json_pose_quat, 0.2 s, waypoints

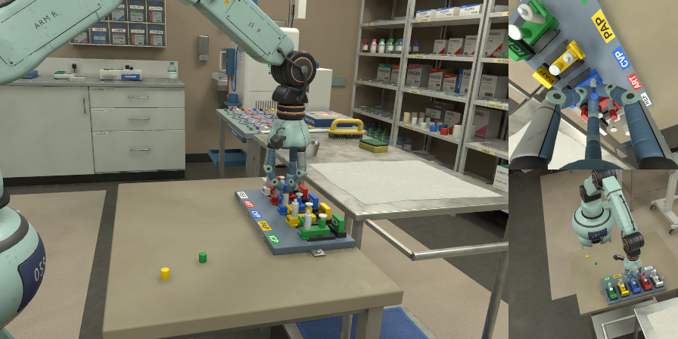R 575 77 83, 1 0 -100, -40 92 0, 8, tips 0 -10 146, 11 7 146, -11 7 146. Base. Camera 262 -757 374, 26 92 -28, 96 -26 4
{"arm": {"position": [0.575, 0.077, 0.083], "rotation": [0.003, -0.203, 0.979, 0.000], "gripper": 0.008, "thumb": [0.000, -0.010, 0.146], "index": [0.011, 0.007, 0.146], "middle": [-0.011, 0.007, 0.146]}, "base": [0.000, 0.000, 0.000]}

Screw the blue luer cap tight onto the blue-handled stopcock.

{"arm": {"position": [0.574, 0.078, 0.082], "rotation": [0.002, 0.055, 0.999, 0.002], "gripper": 0.000, "thumb": [0.000, -0.001, 0.141], "index": [-0.003, 0.000, 0.138], "middle": [0.002, -0.001, 0.138]}}
